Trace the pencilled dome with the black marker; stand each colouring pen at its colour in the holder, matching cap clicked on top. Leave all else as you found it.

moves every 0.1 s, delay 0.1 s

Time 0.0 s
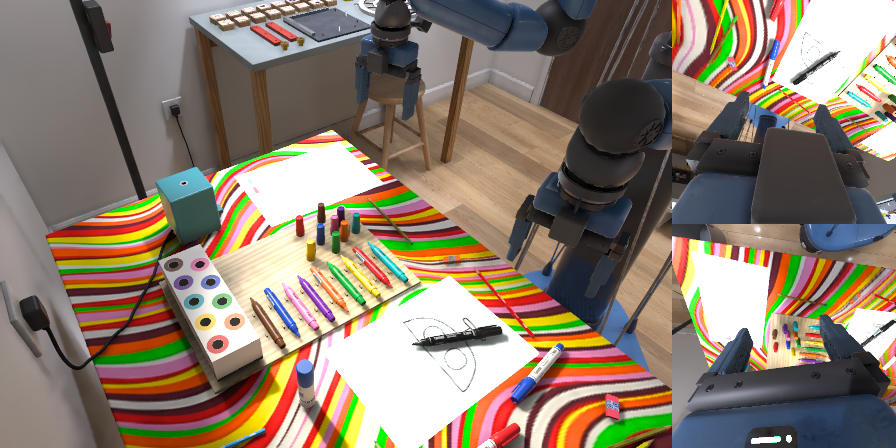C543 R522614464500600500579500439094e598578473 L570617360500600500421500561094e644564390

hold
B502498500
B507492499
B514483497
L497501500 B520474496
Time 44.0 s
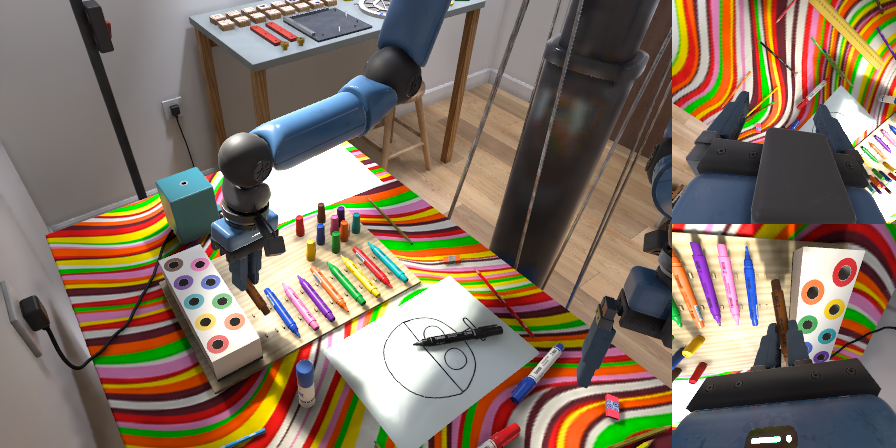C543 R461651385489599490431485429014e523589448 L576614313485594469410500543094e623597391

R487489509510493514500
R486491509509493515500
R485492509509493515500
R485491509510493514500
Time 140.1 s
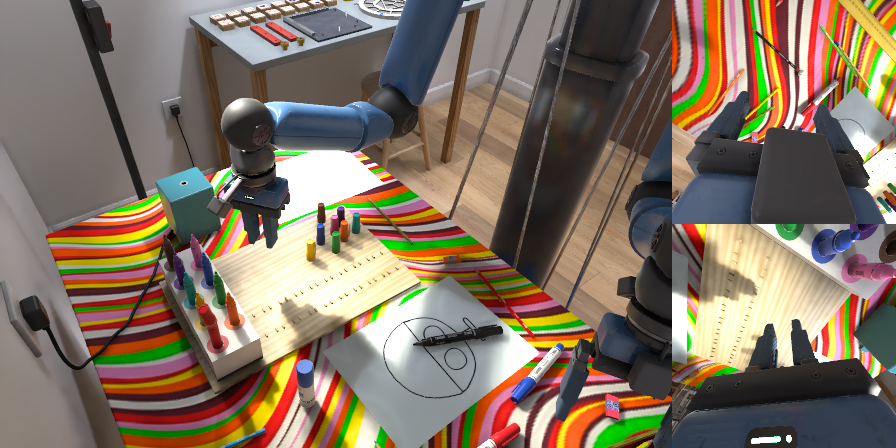C543 R468648407500600500405500532023e527612456 L576633313485594469410500543094e623615391

R539517522
R531515515501502499500
R519513510
R509508506500501500500
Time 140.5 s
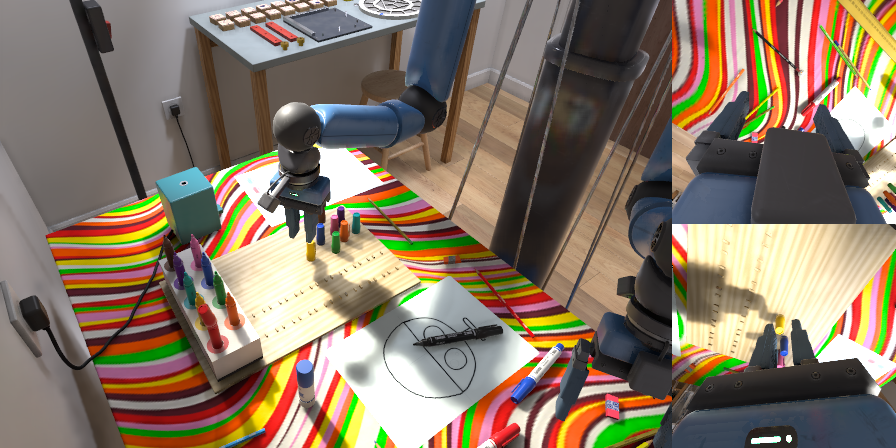C543 R484655417500600500407500536023e542616469 L576633314485594469410500543094e623615391

hold
hold
hold
R500500500
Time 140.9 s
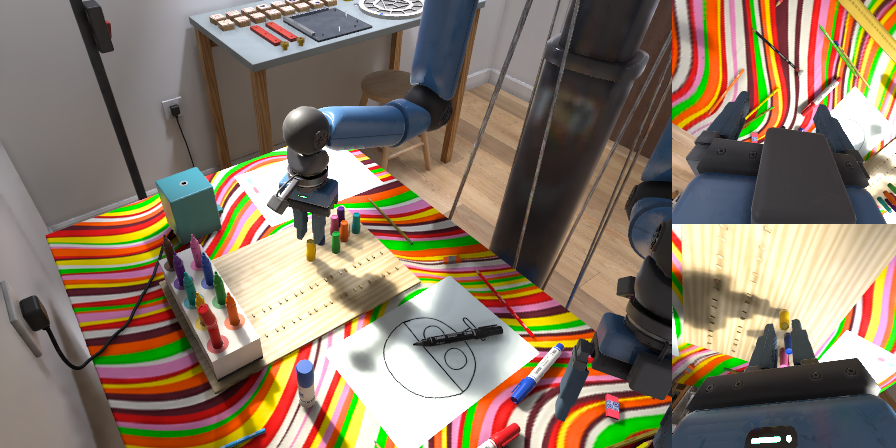C543 R486657419500600500407500537023e545617471 L576633313485594469410500543094e623615391

R500501500 L500498500
Re500494500 L500494500e500494500
Re501488501 L500489500e500488500
Re502486502 L500486500e500486501
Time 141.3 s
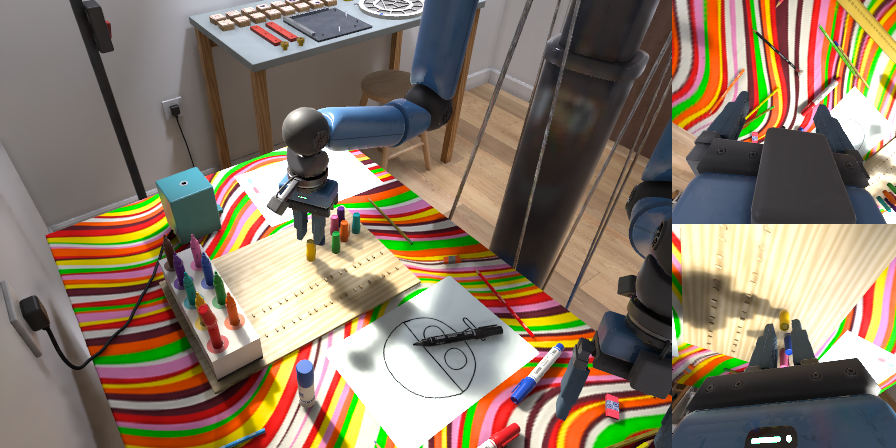C543 R486658419500600500407500537023e545616471 L576632313485594469410500543094e623614391

Re502487501 L501487501e500486500
R500499500e501489501 L500489501e500489500
Re501493501 L500493500e500493500
hold
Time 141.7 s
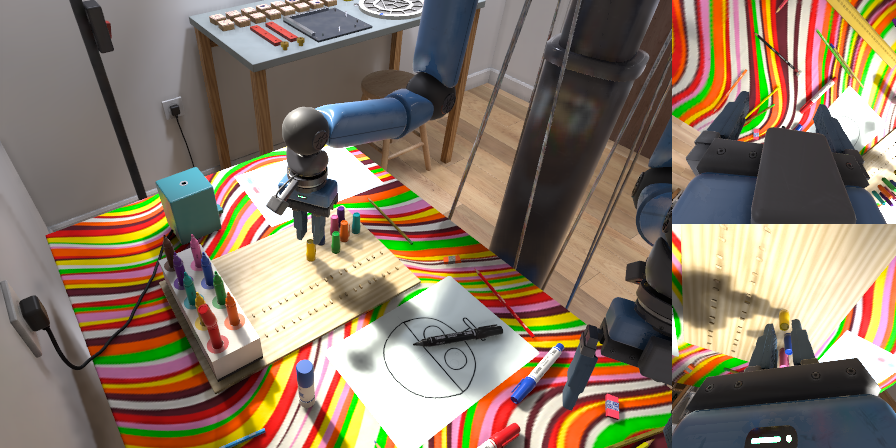C543 R486657419500600500407500537023e545610471 L576626314485594469410500543094e623609391

hold
hold
hold
R500501501500505500500
R500503501500510500500
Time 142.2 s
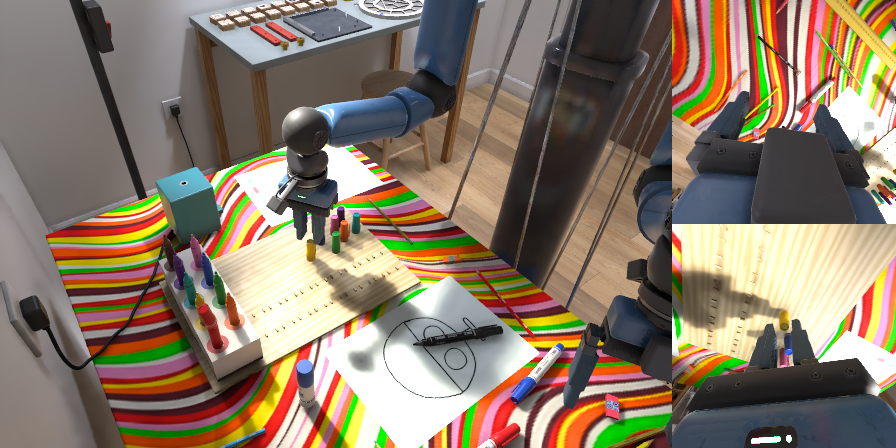C543 R486658419500600500407500537023e545610472 L576626313485594469410500543094e623608391

R501505501500511499500
R501505500500510499500
R500507500500507500500
R500511500
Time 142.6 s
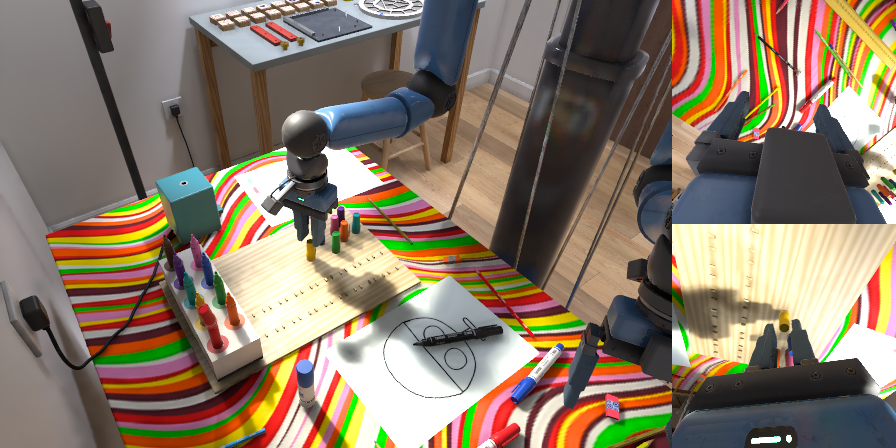C543 R487659419501600500413501549023e546610472 L576626313485594469410500543094e623608391

R500515500
R500516500
R500512501
R500506500
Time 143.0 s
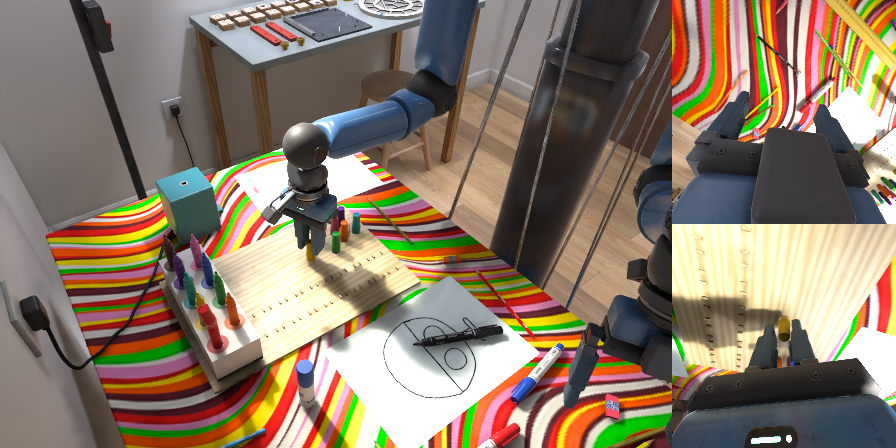C543 R486666419500600500415500552023e546610472 L576626313485594469410500543094e623608391

hold
hold
R500499500500500500490
hold
hold
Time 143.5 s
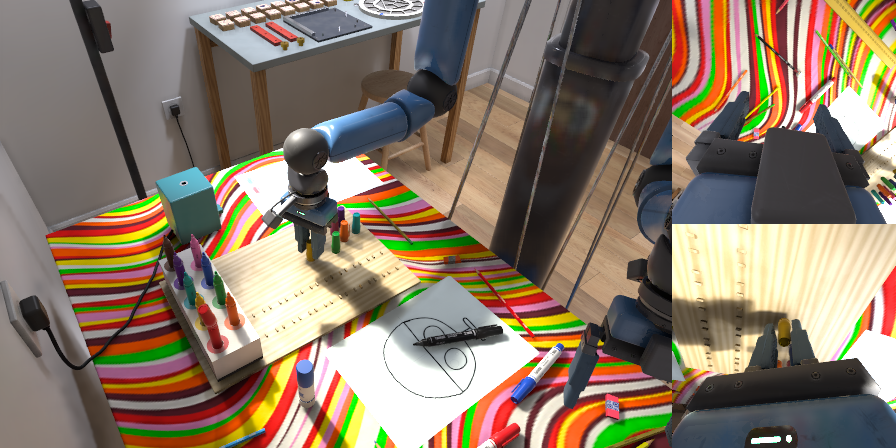C543 R486667419500600500415500552023e546610472 L576626313485594469410500543094e623608391

hold
hold
hold
R500507500
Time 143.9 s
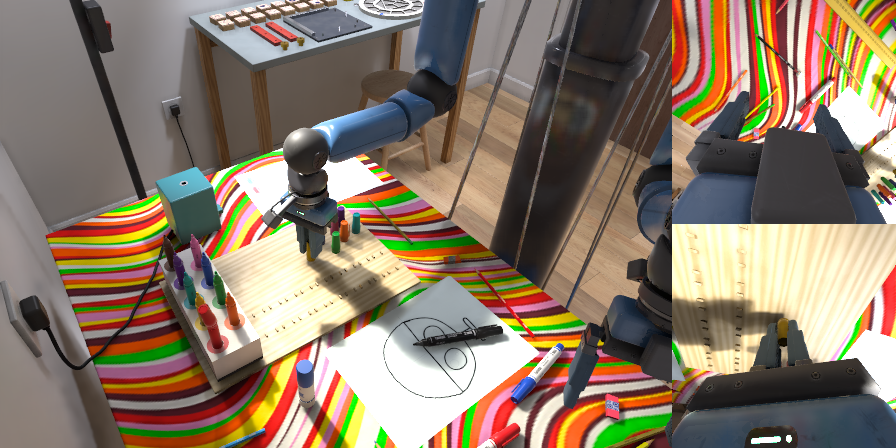C543 R486667419500600500415500552015e546610472 L576626313485594469410500543094e623608391

R500510500500500501493
R500500499500499500492
R498489496500498499493
R490478483500497500500
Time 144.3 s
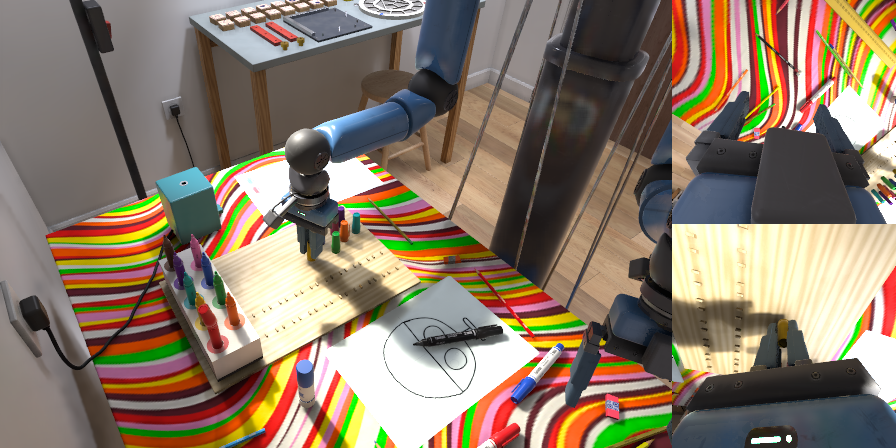C543 R487667419500600500414500552014e546610472 L576625314485594469410500543094e623608391

R485474472500496500500
R482473466500495500500
R481473463500494500500
R480474461500494500500
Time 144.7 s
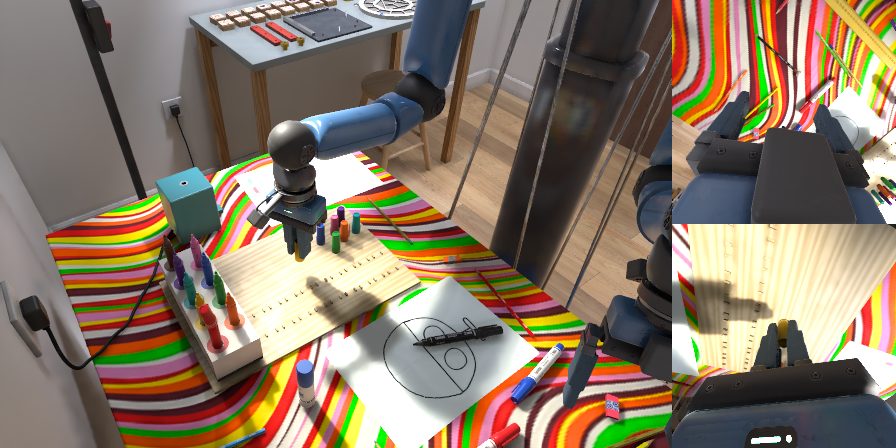C543 R482659410500600500412500548014e537608463 L576626313485594469410500543094e623608391

R479474461500494500500
R479474461500494500500
R479474461499494500500
R479474462499495500500
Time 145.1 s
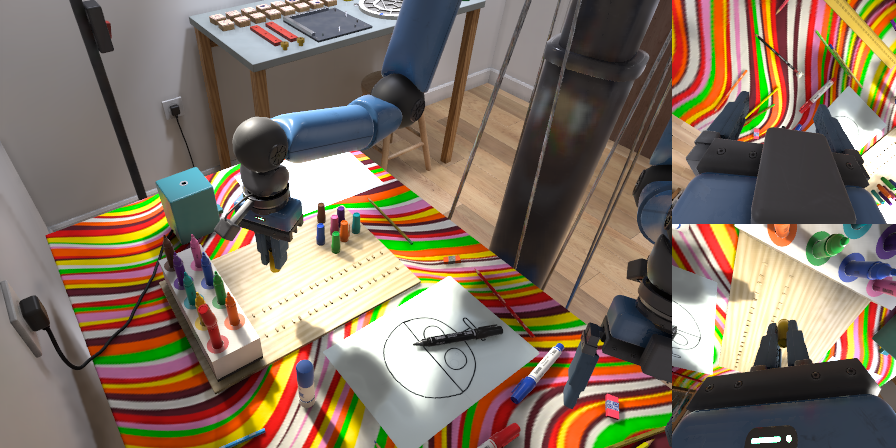C543 R472647393500600500408500539014e525602448 L576626313485594469410500543094e623608391

R480474462500495500500
R480473461500494501500
R479474461500494501500
R479475462500494500500
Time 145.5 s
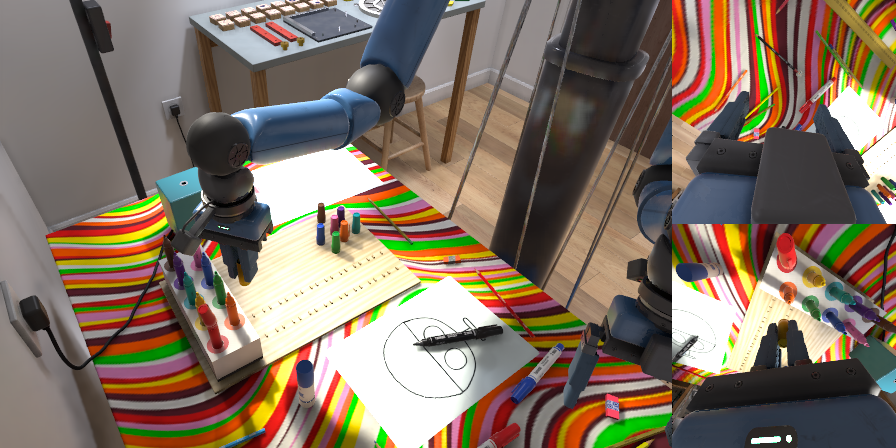C543 R463636376500600500405500531014e513590433 L576626313485594469410500543094e623608391

R480476464499495500500
R485483471499496500500
R490492481499497500500
R495497491
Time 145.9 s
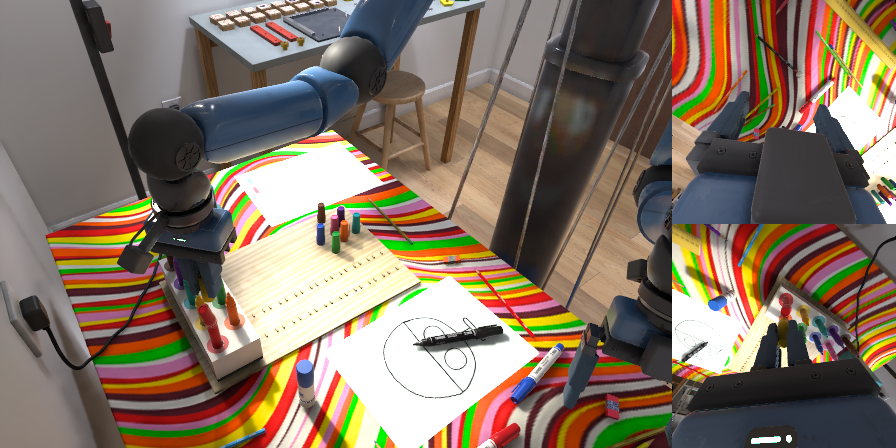C543 R453625358500600501403500523014e504573420 L576626313485594469410500543094e623608391

hold
R500500500500500501500
hold
hold
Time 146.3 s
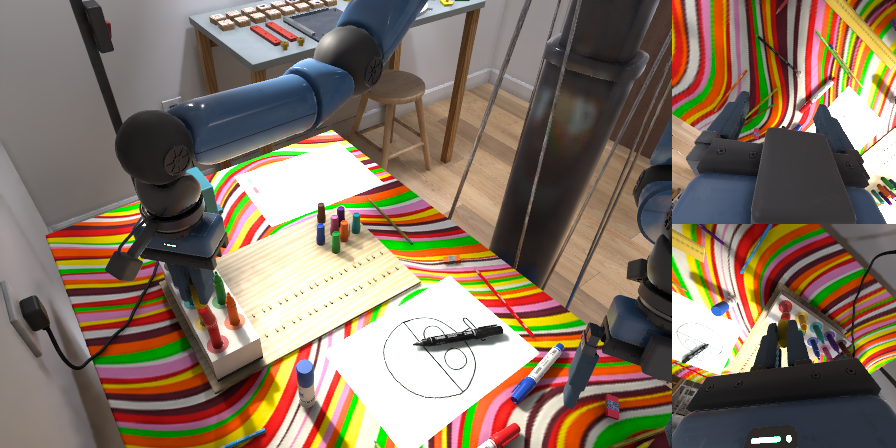C543 R452624356500600500402500521014e503570418 L576626314485594469410500543094e623608391

hold
hold
R500503502
R500507502500500499500
R500508501
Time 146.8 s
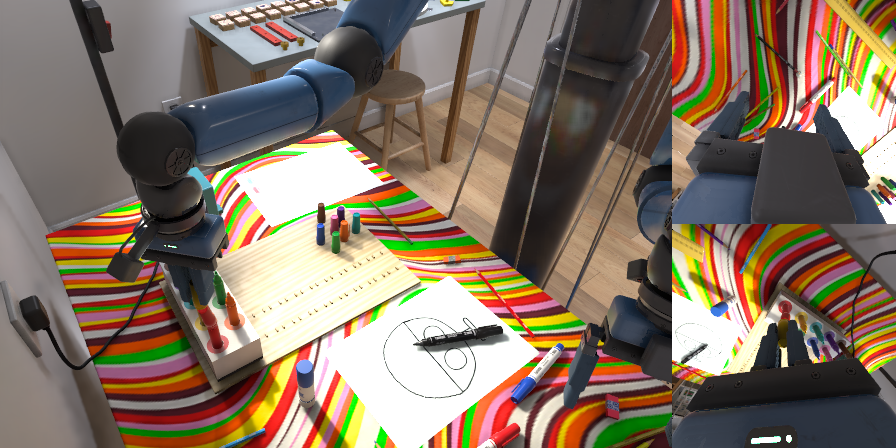C543 R452624356500600500402500521014e503570418 L576626313485594469410500543094e623608391

R499506501
R500504503
R502504506499500500500
R502507507
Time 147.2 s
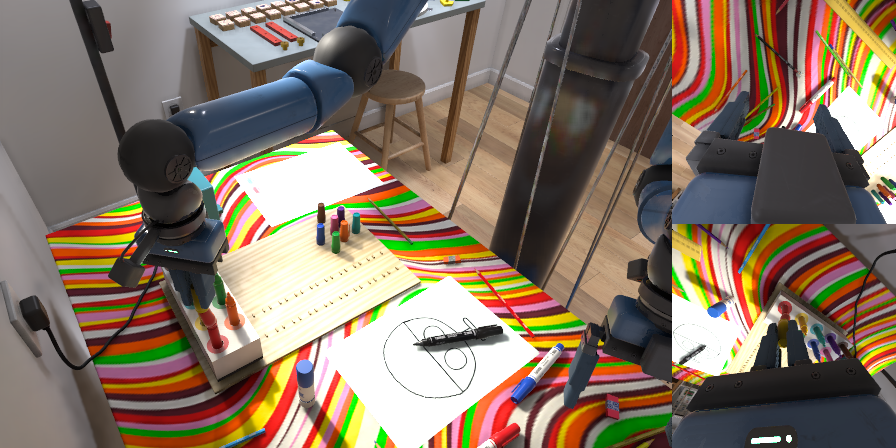C543 R452627357500600500402500521014e503571418 L576626313485594469410500543094e623608391

R501510506499500500500
R501513506499500500500
R501517506499500500500
R501521506499500500500
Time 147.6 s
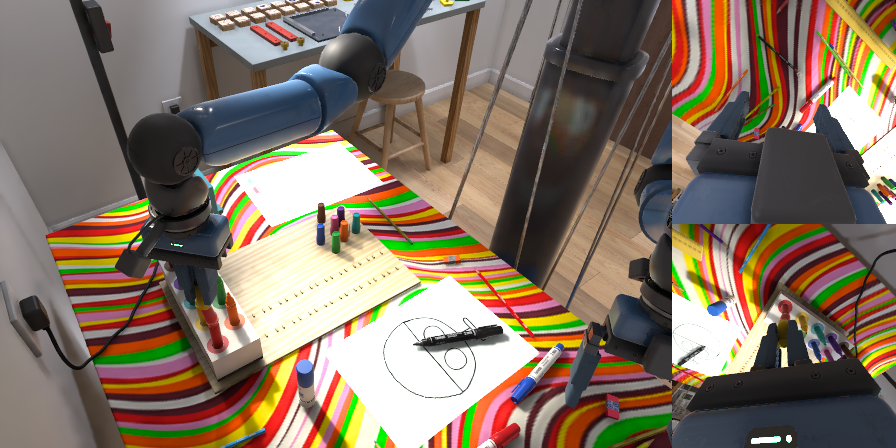C543 R453627358499600496402500521014e504574421 L576625314485594469410500543094e623608391

R501523506
R501524507501500499500
R501525508
R502525509501500498500
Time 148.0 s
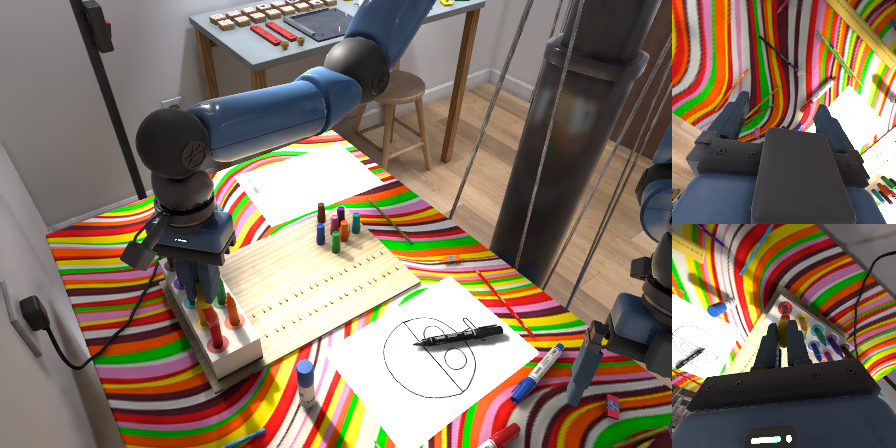C543 R453627358497600492402499521014e505577423 L577625314485594469410500543094e623608391

R502525510501500498500
R502526510501500499500
R502526510
R502526510503501498500
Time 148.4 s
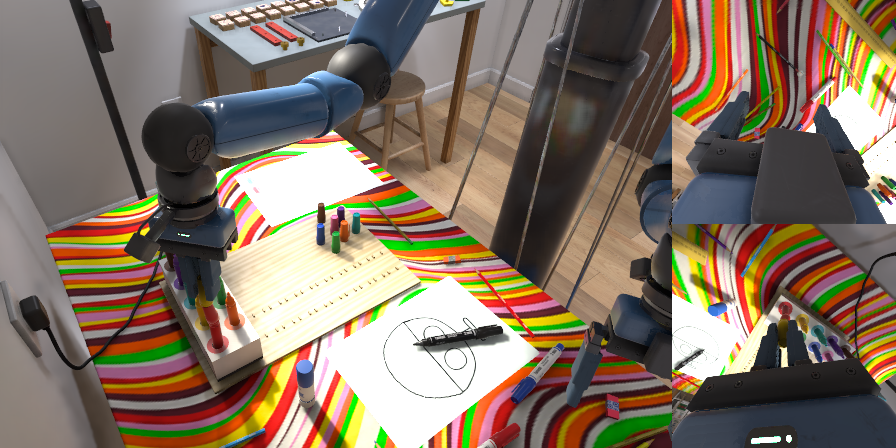C543 R453627359497599489402499520014e506580425 L577625314485594469410500543094e623608391

R501526510
R501526509503500498500
R501527508
hold
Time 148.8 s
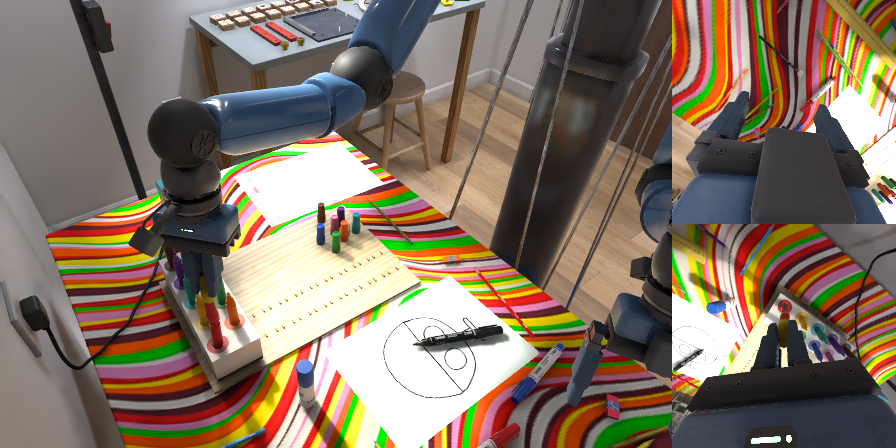C543 R453627361496599488402499521014e507582427 L577625314485594469410500543094e623608391

hold
hold
hold
R500522501503500498500
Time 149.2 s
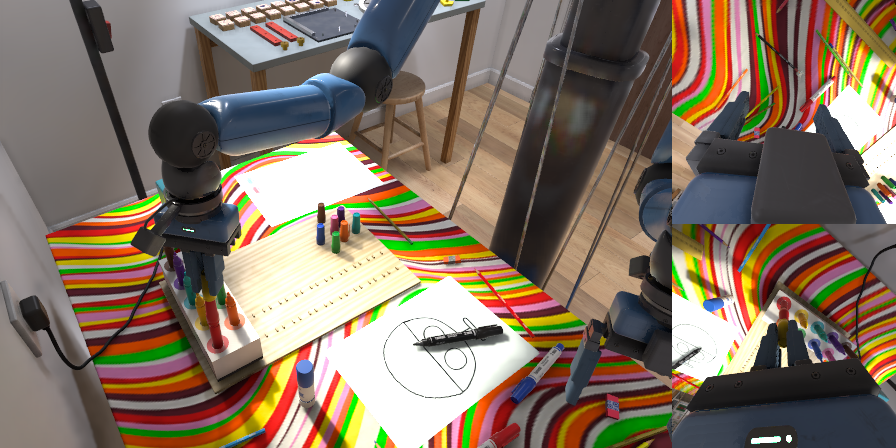C543 R453628362497599488402499521014e507582427 L577625314485594469410500543094e623608391

R500522500
R500522499504500498500
R500522498504500498500
R500523498504500498500
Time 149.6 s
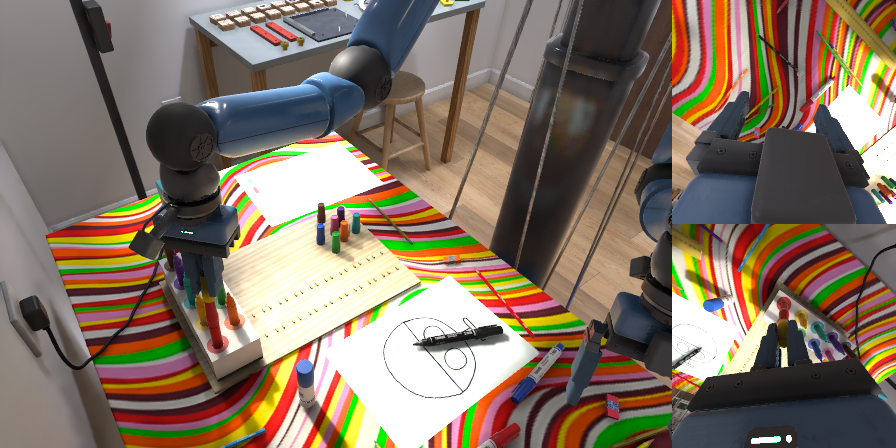C543 R453628362497599490402499521014e506581426 L577625314485594469410500543094e623608391

R500523498504500498500
hold
R501523501502500498500
hold
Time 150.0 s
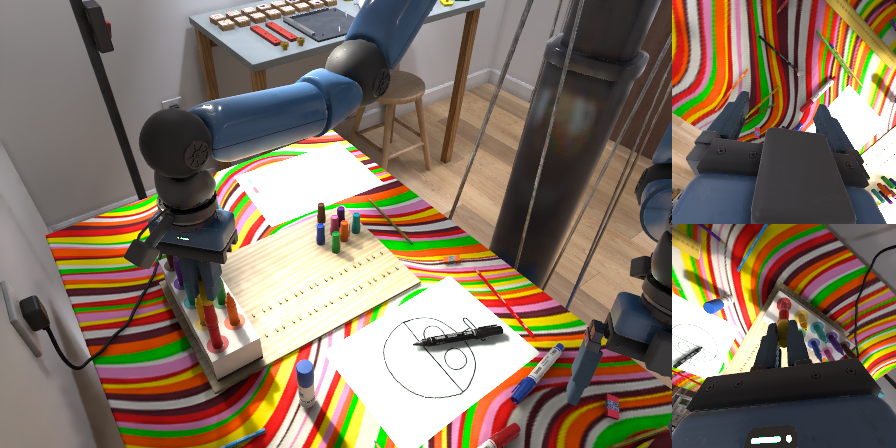C543 R453628360498600494402499521014e505578424 L577625314485594469410500543094e623608391

hold
R500514500502500498500
R499506498503500498500
R499503497504500498500
R500501497505500498500
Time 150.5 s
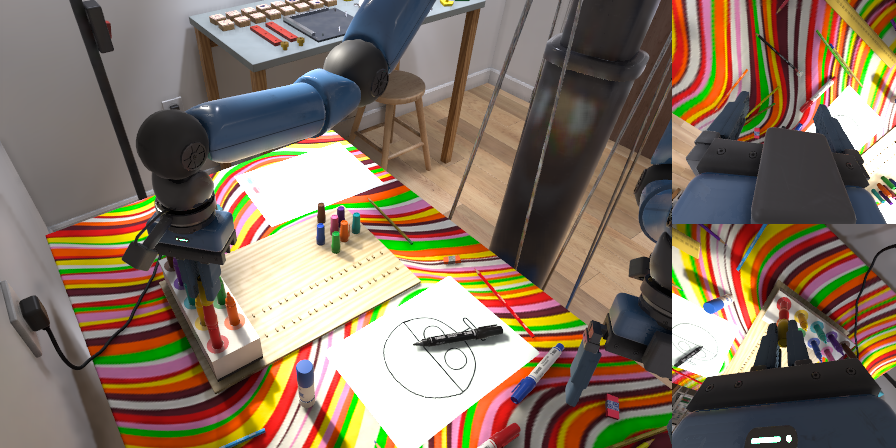C543 R453628360499600495402500521014e505577423 L576625314485594469410500543094e623608391

R501497498
R501493499
hold
R500498501
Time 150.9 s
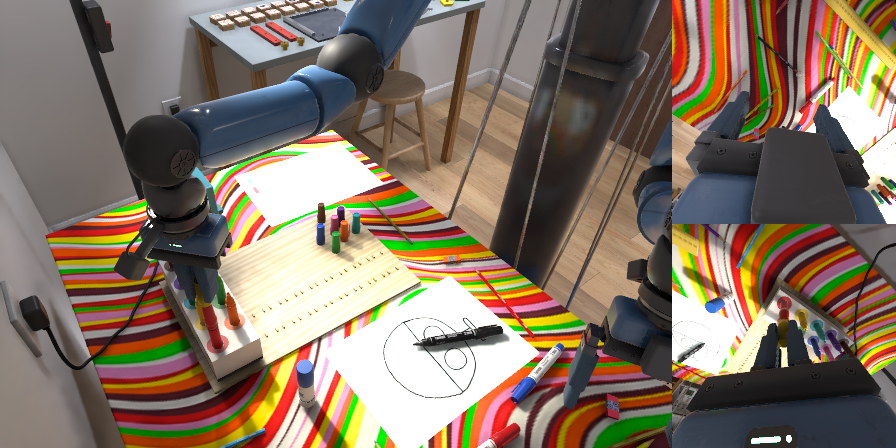C543 R453626359500600500402500521014e504574420 L576625313485594469410500543094e623608391

hold
hold
R504504499500500497500
R507507499499500494500
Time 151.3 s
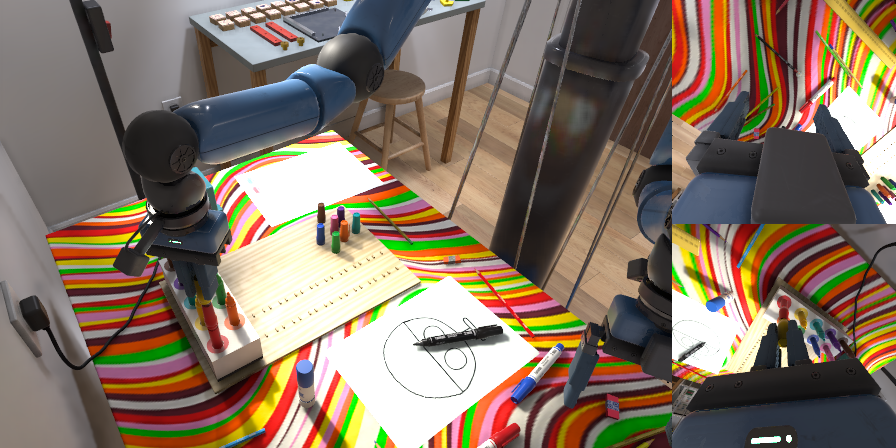C543 R453626359500600500402500521014e504574420 L576625313485594469410500543094e623608391

R505507500499500495500
R502507500
R501510501
R502514501
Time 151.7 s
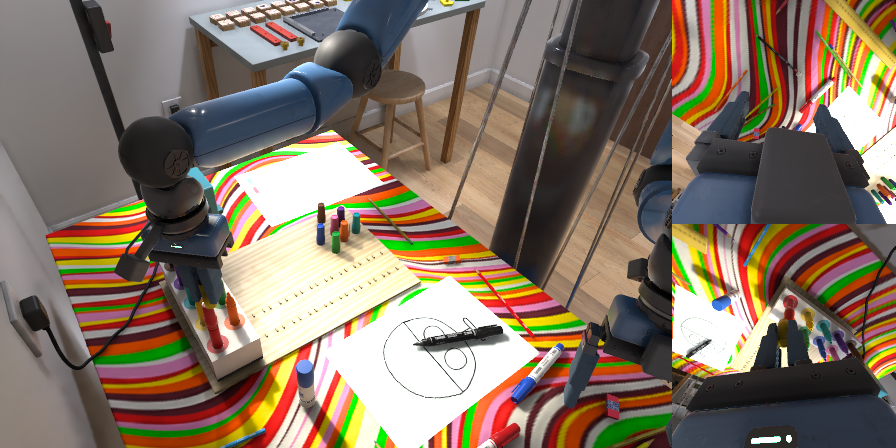C543 R454628359506600499402506521014e502572420 L576625313485594469410500543094e623608391

R502517501
R502520502
R501520502
hold
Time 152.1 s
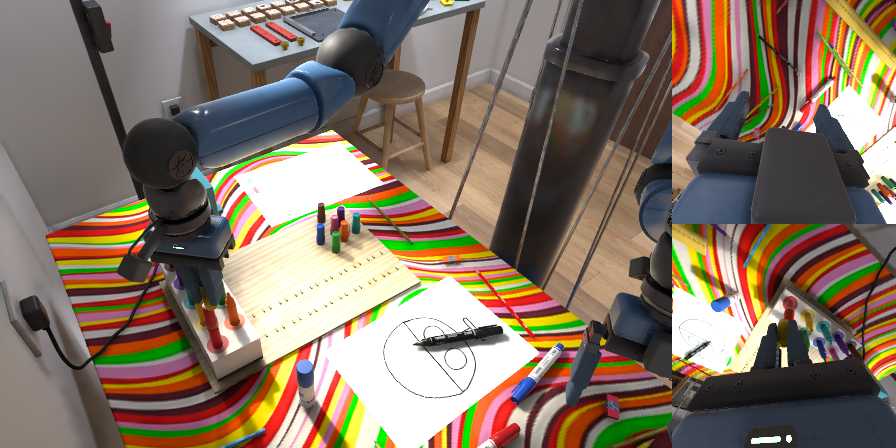C543 R454629359505600498402505521014e502572420 L576625314485594469410500543094e623608391

hold
hold
R502519502
R503522502
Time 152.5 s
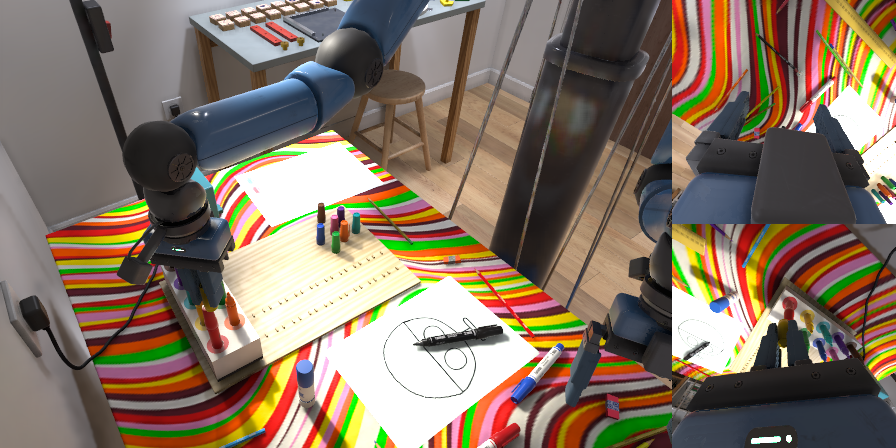C543 R454629359505600498402505521014e502572420 L576625314485594469410500543094e623608391

hold
R502521503
R501513502
R501505501
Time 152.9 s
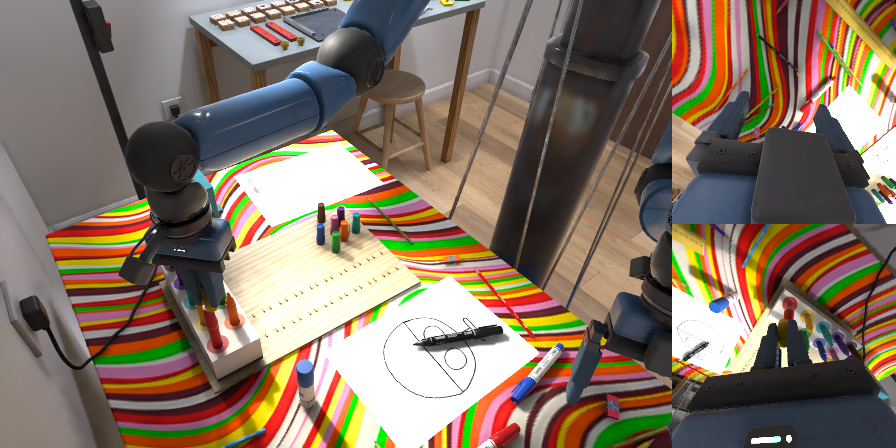C543 R454629359505600498402505521014e503572420 L577625314485594469410500543094e623608391

R501499501
R500495501
R495495507
R490497515500500502500
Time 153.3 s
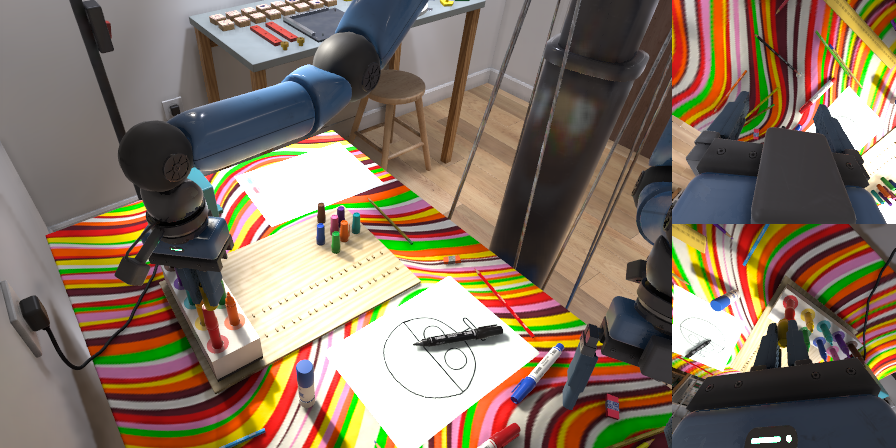C543 R454628359507600499402507521014e503573420 L576626313485594469410500543094e623608391

R484504522
R480509525501500502500
R485512519501500502500
R492512509
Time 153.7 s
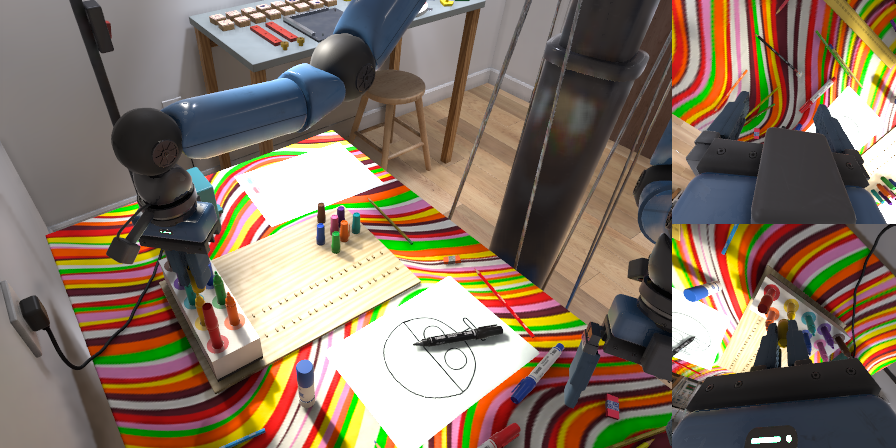C543 R447630369504600500402504521014e501576425 L576625314485594469410500543094e623608391

R497507503
R500501501
hold
hold
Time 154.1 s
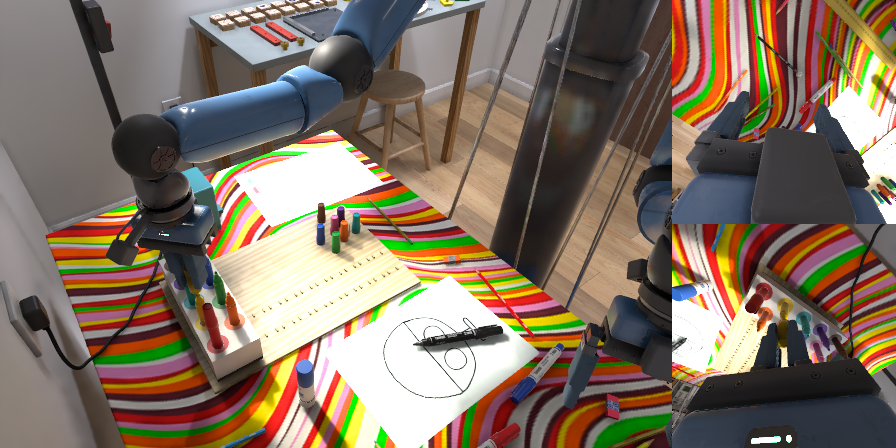C543 R446633370503600500402503521014e500577426 L576626313485594469410500543094e623608391

R501506500500500502500
R501512499500500503500
R500513499
R500510499500500501512
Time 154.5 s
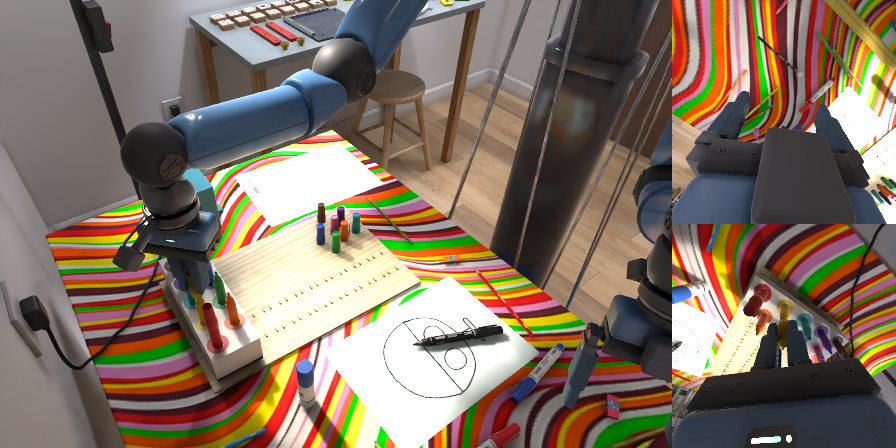C543 R446636370501600500402501521014e502578427 L576626313485594469410500543094e623608391

R500506499
R501503499
hold
hold
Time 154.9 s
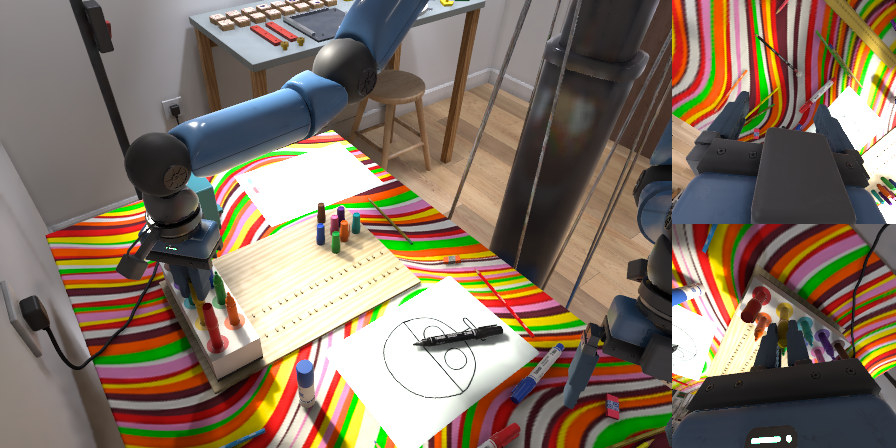C543 R446639369500600500402500521018e502578426 L576626313485594469410500543094e623608391

hold
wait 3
R500491501
R500483502500500500497
R502479509500501500500
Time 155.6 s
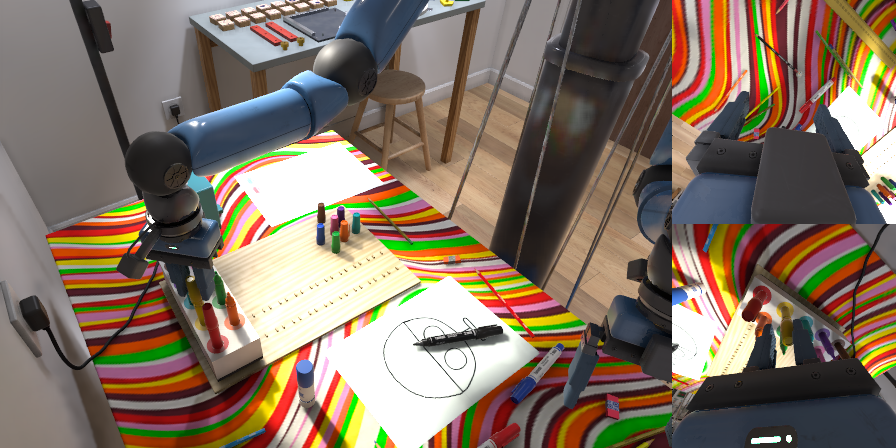C543 R446637369500600500402500521026e502578427 L576626313485594469410500543094e623608391

R505482519500503500500
R508495533500503500500
R511507545500503500500
R512513550500504500500
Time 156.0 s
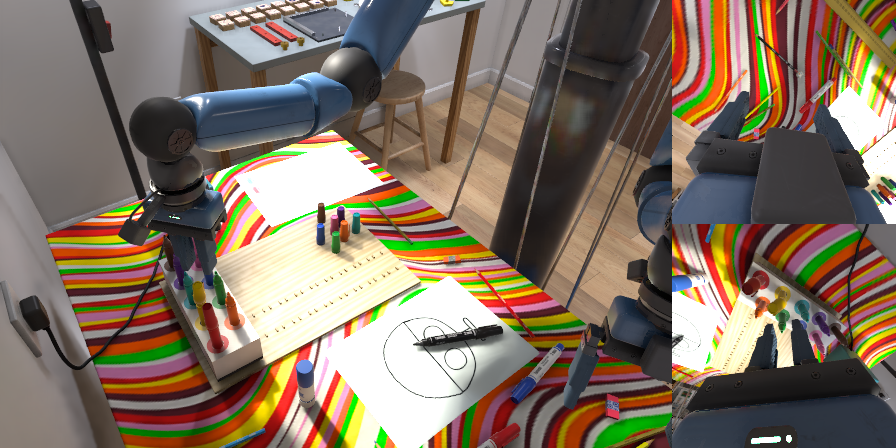C543 R448631377500600500403500524023e505585433 L576626313485594469410500543094e623608391

R512514551500504500500
R514515550501504499500
R516514548501504499500
R523514543500504500500
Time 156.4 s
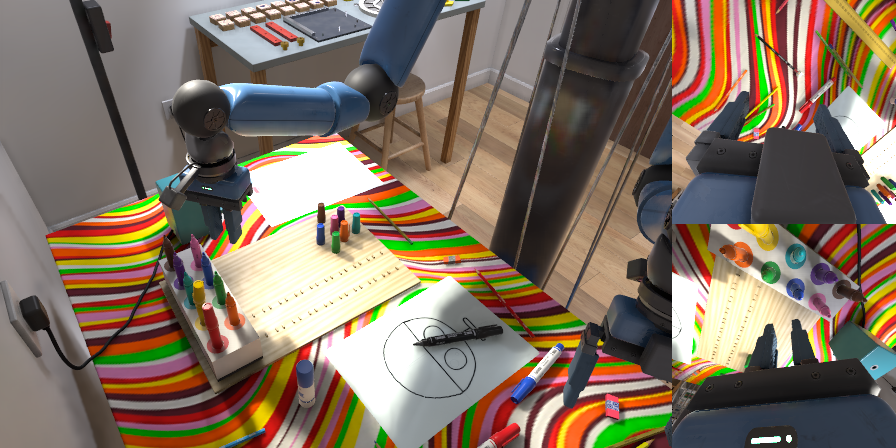C543 R453636397500600499404500529023e515598448 L576626314485594469410500543094e623608391

R530515540500504500500
R534515537501503500500
R536514536501503500500
R537514535501504500500
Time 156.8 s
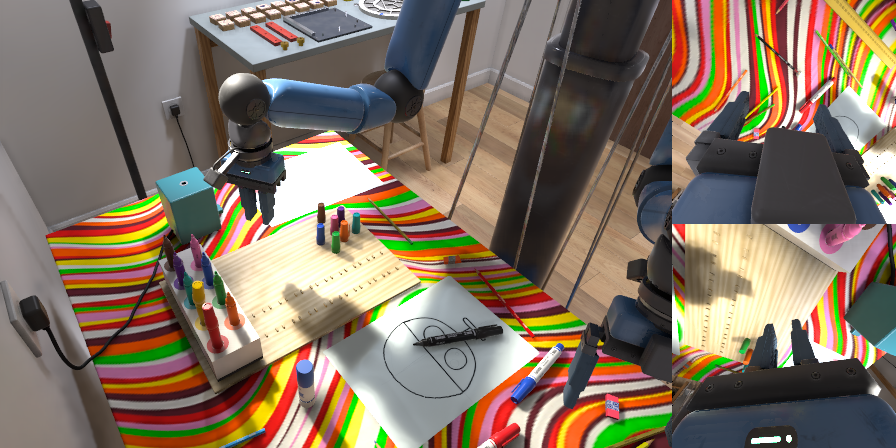C543 R466643418500600499406500535023e530606462 L576626313485594469410500543094e623608391

R537515535500504499500
R537515534500503499500
R538514533501503500500
R540513526501504500500
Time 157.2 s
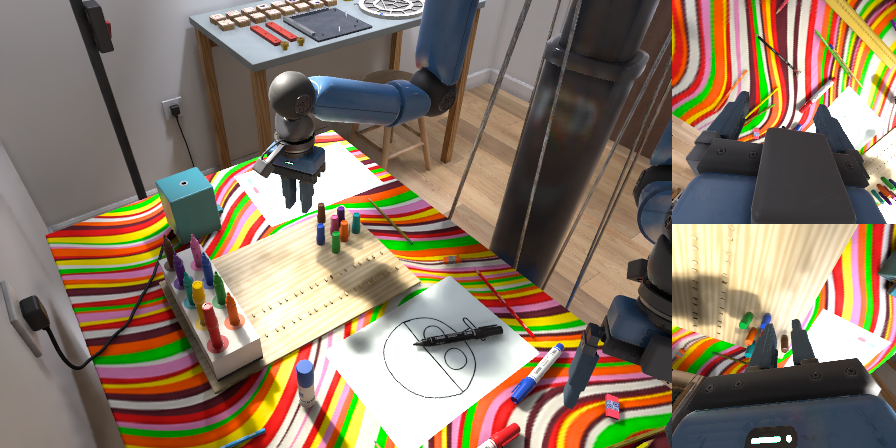C543 R483650433500600499408500540023e549610475 L576626313485594469410500543094e623608391

R541513519500504500500
R532513514500503500500
R519512510500502499500
R508508505
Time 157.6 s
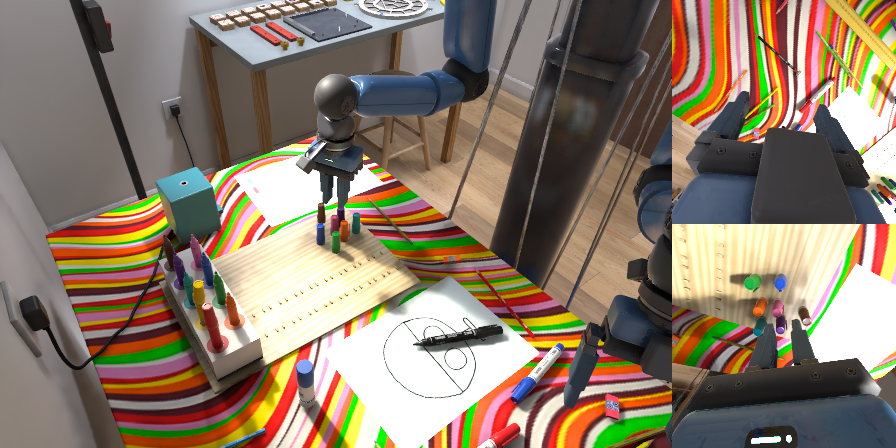C543 R498655442499600500411500545023e566608486 L576626314485594469410500543094e623608391

hold
hold
hold
hold
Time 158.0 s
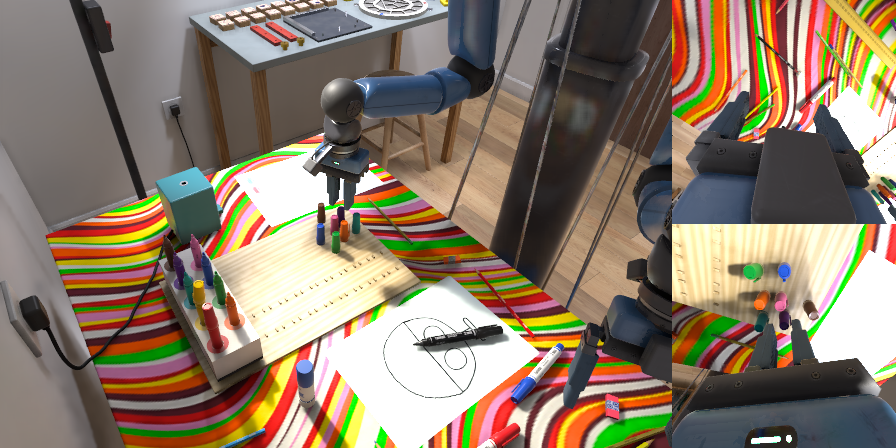C543 R502657444500600500411500546023e568607487 L576626313485594469410500543094e623608391

hold
hold
hold
hold
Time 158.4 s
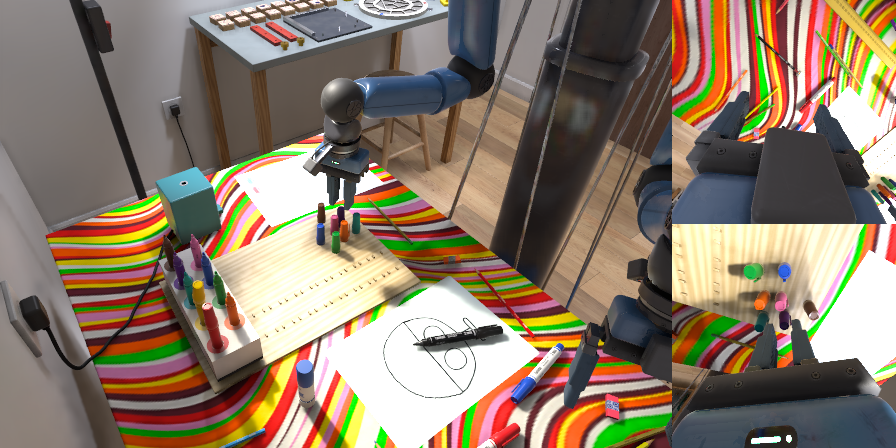C543 R502657444500600500411500546023e568607487 L576626313485594469410500543094e623608391

R500509500500504500500
R501518501500508501500
R501521501
R500519500
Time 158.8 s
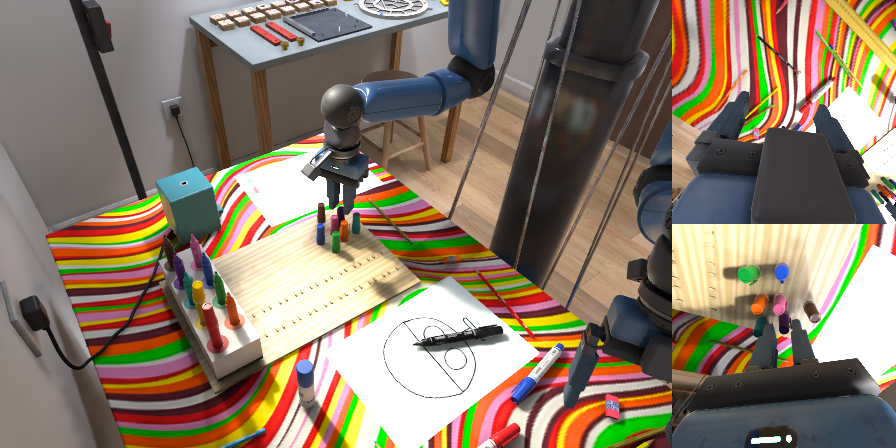C543 R502660443500600500413500550023e568607488 L576626313485594469410500543094e623608391

R500512500
R500505500
hold
hold
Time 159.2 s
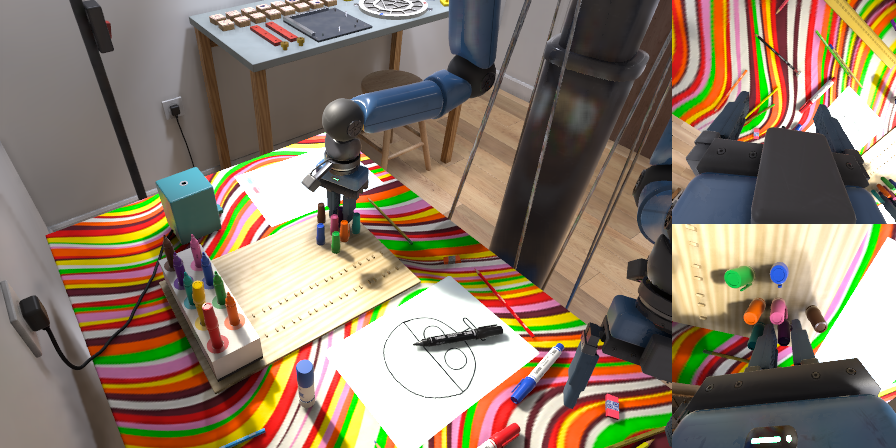C543 R502667444500600500415500552023e568607488 L576626313485594469410500543094e623608391

R500500500500500500490
hold
hold
hold
hold
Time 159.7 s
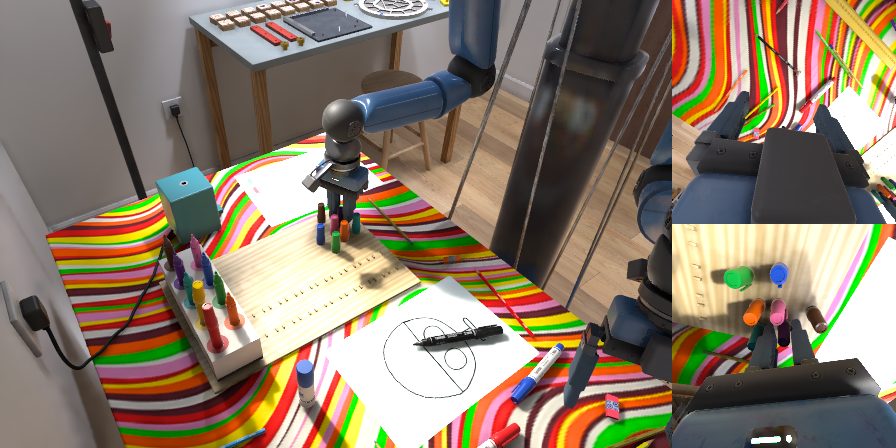C543 R502667444500600500415500552019e568607488 L576626313485594469410500543094e623608391

hold
hold
R501500501500500500493
hold
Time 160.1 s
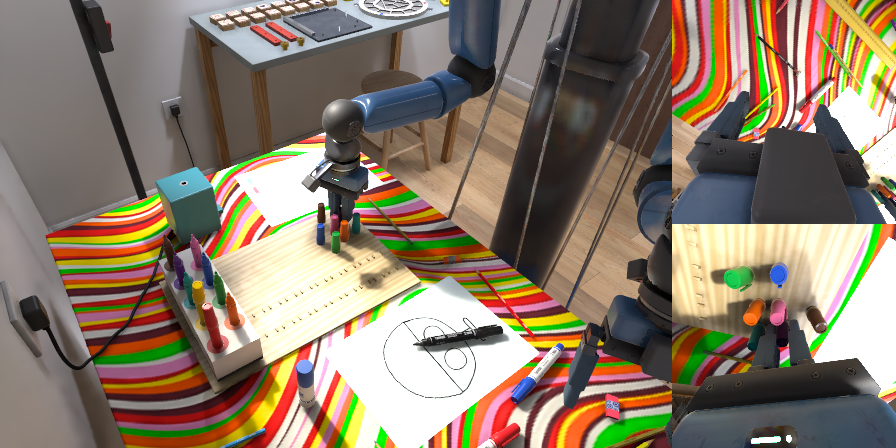C543 R502667444500600500415500552018e568607488 L576626313485594469410500543094e623608391

R500500500
hold
hold
hold
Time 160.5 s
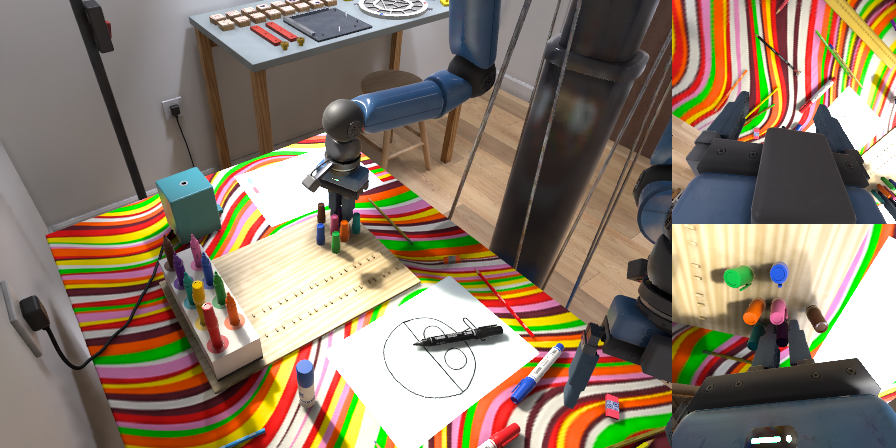C543 R502667444500600500415500552018e568607488 L576626313485594469410500543094e623608391

hold
hold
hold
hold
